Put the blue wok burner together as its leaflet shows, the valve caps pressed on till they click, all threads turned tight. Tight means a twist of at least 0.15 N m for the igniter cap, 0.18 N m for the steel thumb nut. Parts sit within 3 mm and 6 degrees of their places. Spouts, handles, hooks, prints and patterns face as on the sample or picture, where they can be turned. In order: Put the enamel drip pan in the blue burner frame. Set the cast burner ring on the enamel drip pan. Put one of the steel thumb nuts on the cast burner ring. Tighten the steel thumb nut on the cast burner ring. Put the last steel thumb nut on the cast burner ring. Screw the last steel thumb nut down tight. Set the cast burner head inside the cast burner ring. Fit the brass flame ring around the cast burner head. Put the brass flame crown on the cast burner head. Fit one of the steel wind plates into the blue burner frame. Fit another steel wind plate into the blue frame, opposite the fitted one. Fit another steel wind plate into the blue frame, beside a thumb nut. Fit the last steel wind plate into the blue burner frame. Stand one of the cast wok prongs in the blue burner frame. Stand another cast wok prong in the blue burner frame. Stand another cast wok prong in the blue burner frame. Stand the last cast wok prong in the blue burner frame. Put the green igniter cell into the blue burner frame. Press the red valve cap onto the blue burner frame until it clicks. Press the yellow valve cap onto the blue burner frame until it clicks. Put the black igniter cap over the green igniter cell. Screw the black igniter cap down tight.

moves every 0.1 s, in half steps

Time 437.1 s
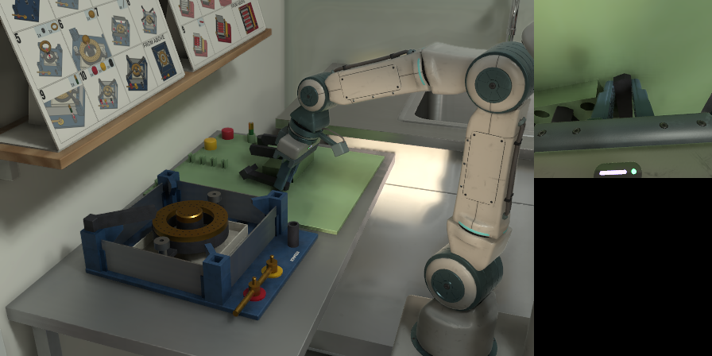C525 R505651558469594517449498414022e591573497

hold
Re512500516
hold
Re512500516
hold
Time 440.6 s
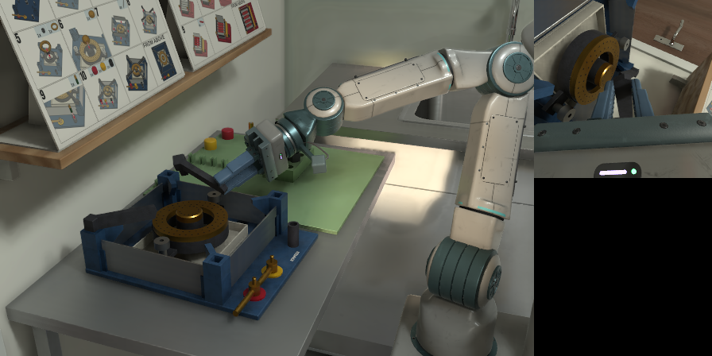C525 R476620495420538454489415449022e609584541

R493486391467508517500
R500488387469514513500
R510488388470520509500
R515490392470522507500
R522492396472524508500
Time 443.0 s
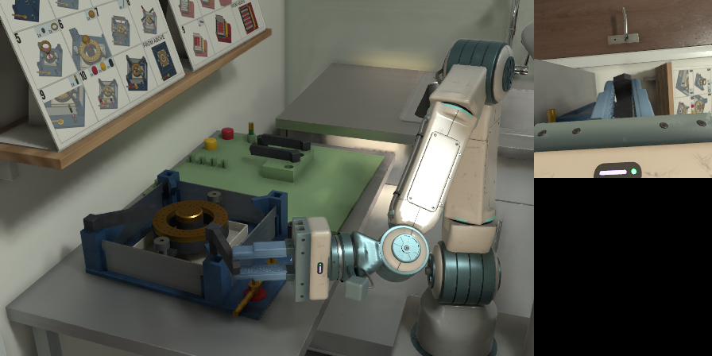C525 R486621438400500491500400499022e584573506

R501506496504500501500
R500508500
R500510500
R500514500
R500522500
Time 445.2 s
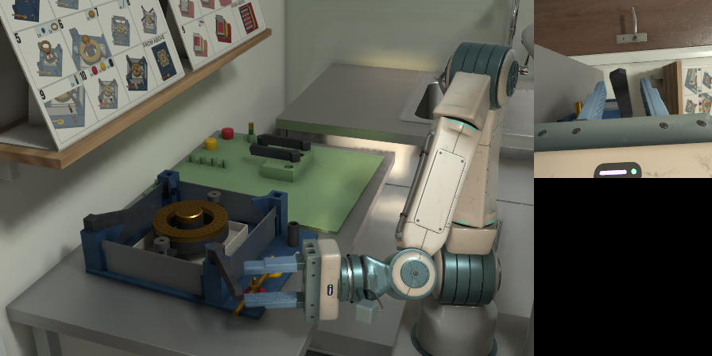C525 R490630438400500491500400498045e584573501

R525500502
R518500502
R510500501
hold
hold
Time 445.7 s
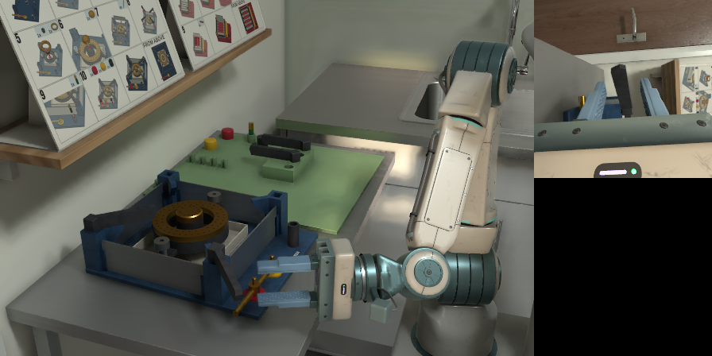C525 R494630438400500491500400499045e584573503

hold
R495490484496494505500
R491482468493488508500
R488476452492480512500
R488470439491474514500
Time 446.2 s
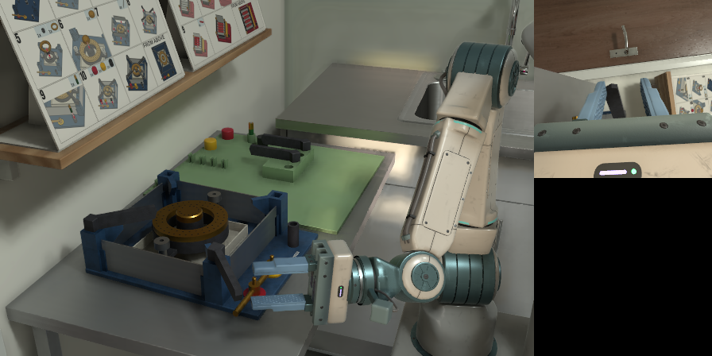C525 R492626430402493481507400504045e584573500

R484468424489470513500
R478468416492466512500
R469474406498464508500
R457478404503466503488
R439486409509474499500e485510434
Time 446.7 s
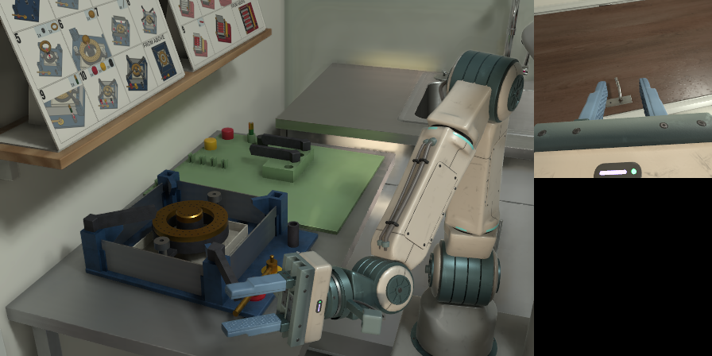C525 R483619406413486453511401510033e581574489

R423492419514480494500e483514429
R412496432522488490500e479516435
R402498450526494485500e472518443
R403498463529498482500
R405496476530502478500
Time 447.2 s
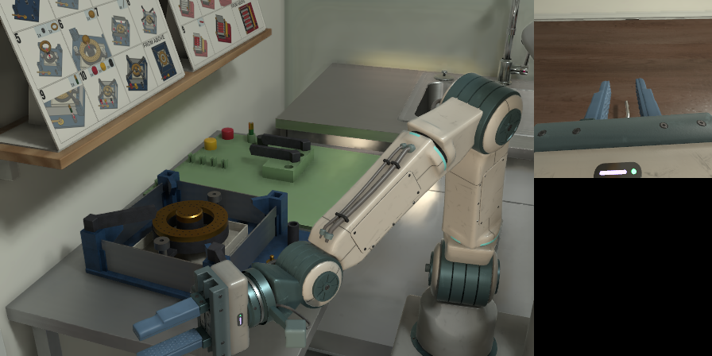C525 R459618391416508446498401489033e575578471

R418494487531502476500
R435494494529502476500
R456490505527502473500
R477488512528500471500
R498484518526500471500
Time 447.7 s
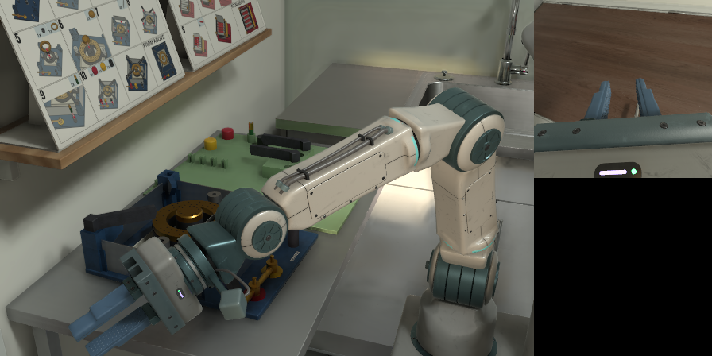C525 R446617390421538452477409466033e567582466

R514486523524500470500
R533484529522502469500
R544484539522502469500
R557484545522504469500
R565488554522506469500
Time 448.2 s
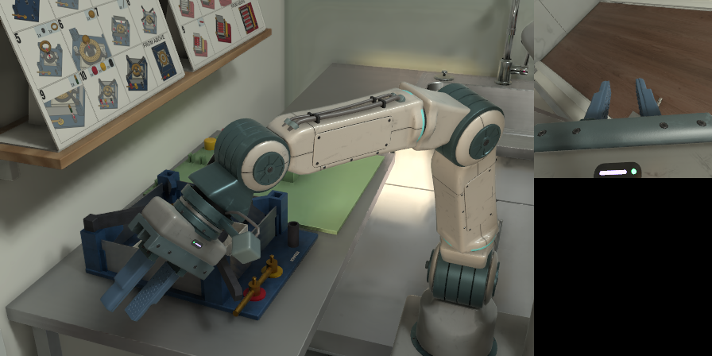C525 R457612401437570467451431447033e567581468

R571492560524510470500
R571494569524512470500
R567500572526514472500
R562504574526518477500
R555510572528520479500
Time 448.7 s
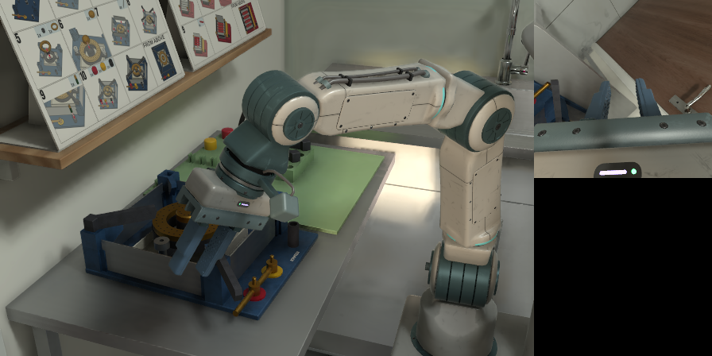C525 R475611419453588493430458442033e572578473

R547514571529520482500
R540518567530520486500
R533520563531522489500
R520520555532522491500
R512522548533520494500
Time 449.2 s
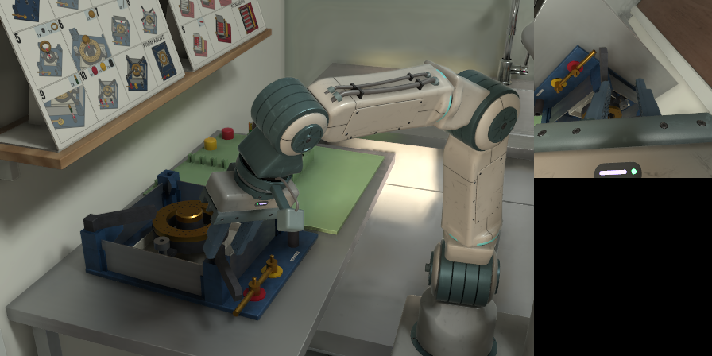C525 R483615436464590526416481448033e574578473

R508522542535520496500
R502520539536518499500
R499518531536518499500
R496516526534516500500
R494514519531514501500
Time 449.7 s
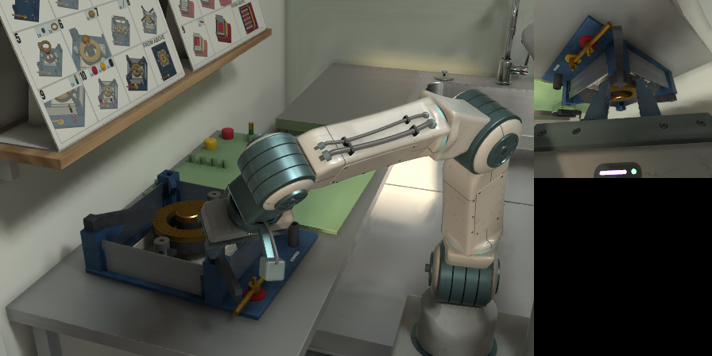C525 R483620445471576558409497459033e572582463

R496510518527512502500
R496508511521510500500
R498504508515506500500
R497502503508502501500
hold
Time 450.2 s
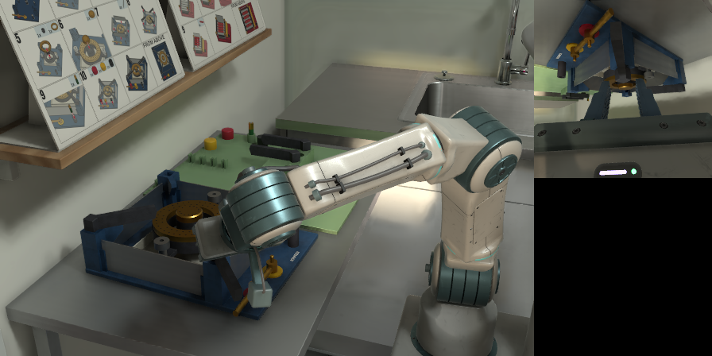C525 R482622447474567570407501464033e570586456

hold
hold
R504500493507500504500
R508502488513502506500
R506512489
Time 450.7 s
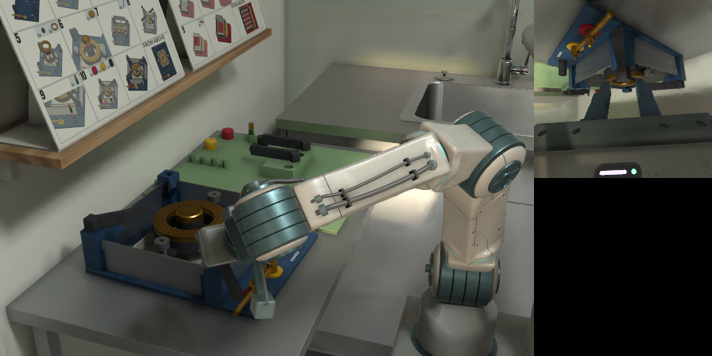C525 R483622446473562574406501465033e570587454

R500520500504500501500
R499532504
R499538502
R499532502
R499518502
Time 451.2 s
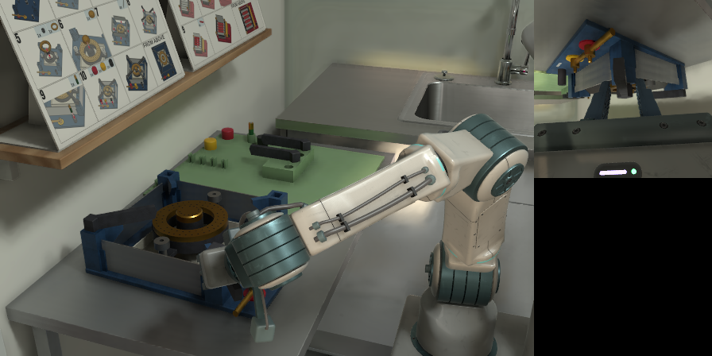C525 R483630446473561574406501465033e571588453

Re506502495
R502502501
hold
hold
R500498500500500500467
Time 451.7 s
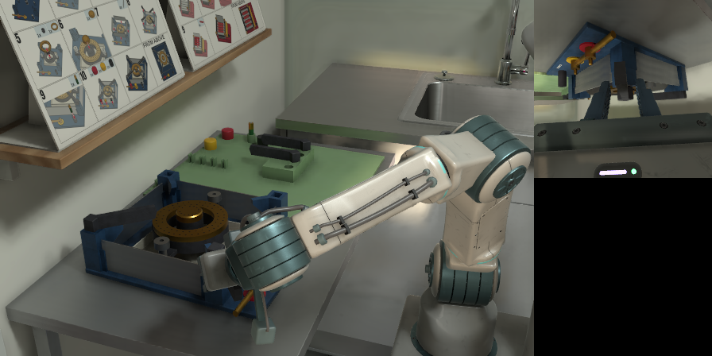C525 R483631446473561574406501465033e572588452

hold
hold
hold
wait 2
R499494502494500498500
R499488504489500496500
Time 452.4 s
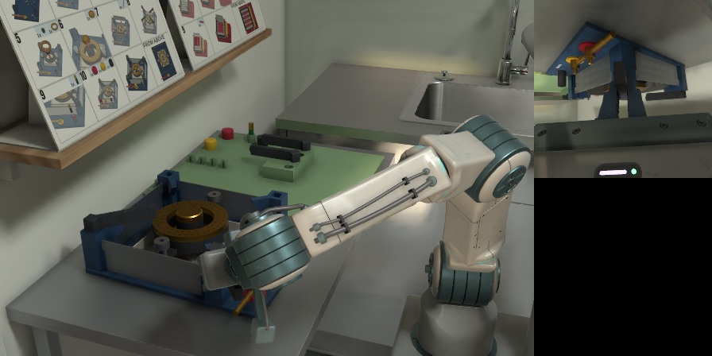C525 R483630446473562573406501465010e571588453

R499478504490500497500
R499470502494500498500
R500458500
R499454504
R494462519
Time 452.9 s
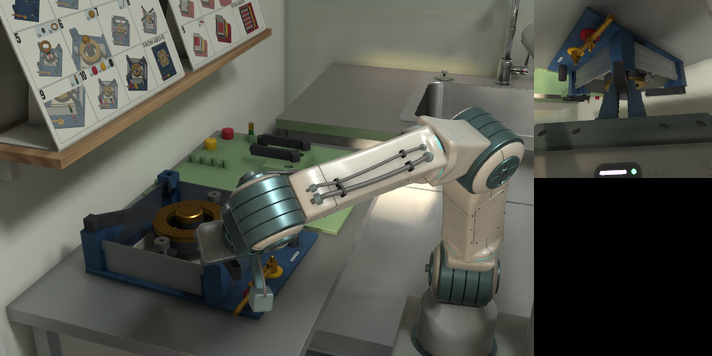C525 R482622447474567569406501465010e570586456

R485476541
R478486564502500501500
R471492579
R469496591
R468500595502500501500
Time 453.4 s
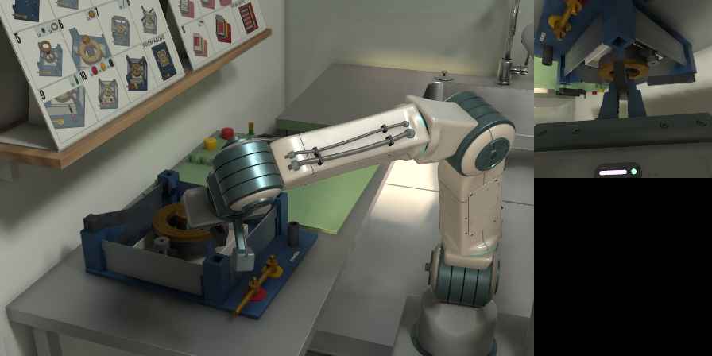C525 R476619464474567570406501465010e569582464

R468500595
R466500594
R465498596502500501500
R465496596504500501500
R468496595
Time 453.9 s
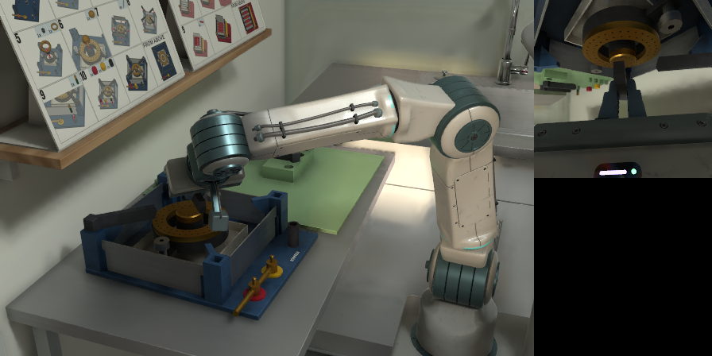C525 R466619490474566571406501465010e566580472

R466496594
R465496596
R467498592
R470502583
R471508571
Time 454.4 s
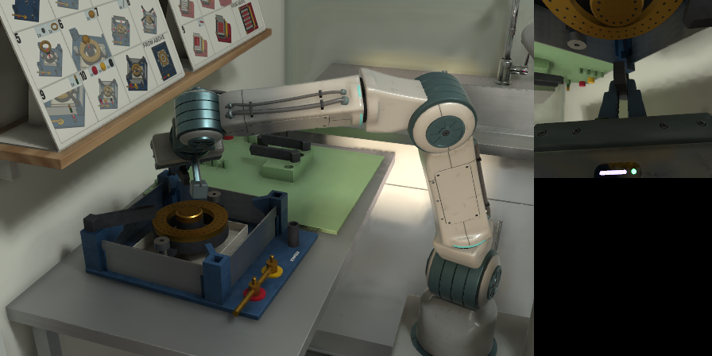C525 R457619515474566570406501465010e560580477

R477510552497500501500
R485508533
R493502517
hold
hold
